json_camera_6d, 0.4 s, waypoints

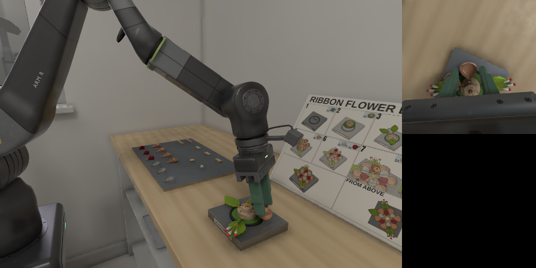R 135 151 504, 21 97 13, -54 23 -81, 37. Base. Camera 346, -1 -96 -27
{"arm": {"position": [0.135, 0.151, 0.504], "rotation": [0.814, -0.094, -0.573, -0.542, 0.228, -0.809], "gripper": 0.037}, "base": [0.000, 0.000, 0.000]}

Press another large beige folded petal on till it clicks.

{"arm": {"position": [0.124, 0.148, 0.512], "rotation": [0.747, -0.316, -0.585, -0.536, 0.234, -0.811], "gripper": 0.006}, "base": [0.000, 0.000, 0.000]}
